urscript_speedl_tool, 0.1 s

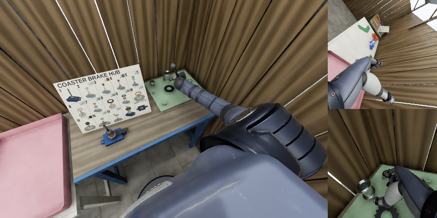R 74 586 698, -47 65 60, 78 -1 62, 40, tips 15 9 124, 15 84 126, 7 44 74, -10 40 66, -21 39 59. L -610 180 7, -60 -7 80, 75 -40 53, 96, tips 15 12 123, 21 -106 124, 4 -106 125, -13 -107 122, -28 -104 102. Base. Head -36 55. Camera 1518, 0 82 58, 100 0 0

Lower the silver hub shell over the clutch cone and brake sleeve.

speedl(in_tool([0.011, -0.001, 0.075, 0.00, 0.00, 0.00]), a=5) # right
rq_move(149) # right
set_thumb([0.000, 0.000, 0.000]) # right
set_index([0.000, 0.000, 0.000]) # right
set_middle([0.000, 0.000, 0.000]) # right
set_ring([0.000, 0.000, 0.000]) # right
set_little([0.000, 0.000, 0.000]) # right
speedl(in_tool([0.000, 0.000, 0.000, 0.00, 0.00, 0.00]), a=5) # left
rq_move(0) # left
set_thumb([0.000, 0.000, 0.000]) # left
set_index([0.000, 0.000, 0.000]) # left
set_middle([0.000, 0.000, 0.000]) # left
set_ring([0.000, 0.000, 0.000]) # left
set_little([0.000, 0.000, 0.000]) # left
set_base([0.000, 0.000, 0.00])
set_head([0.00, 0.00])
